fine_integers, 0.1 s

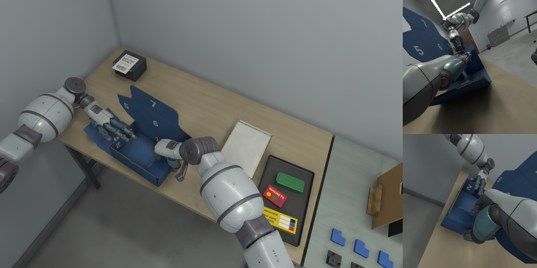R 663 25 72, 0 6 -100, 18 98 6, 30, tips 21 26 153, 21 98 155, 9 55 89. L 689 306 -7, -13 -44 -89, 2 89 -45, 35, tips 72 -128 92, 37 -180 117, 7 -188 127. Base. Camera 284 -232 987, 52 18 -84, 45 -89 8
66252,2462,7205,-2838,-31227,-880,2994,2120,2588,15263,2095,9784,15458,879,5460,8921,68877,30562,-730,-722,-29389,6934,3512,7183,-12824,9154,3698,-17985,11679,693,-18768,12721,0,0,0

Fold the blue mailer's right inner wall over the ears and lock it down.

66240,1738,6704,-2874,-31183,-670,1511,2209,2664,15282,2216,8781,15368,875,5451,8970,68701,30544,-1602,-673,-29354,6397,2067,7209,-12821,9145,4098,-17676,11988,303,-18232,13282,-2,-12,-5
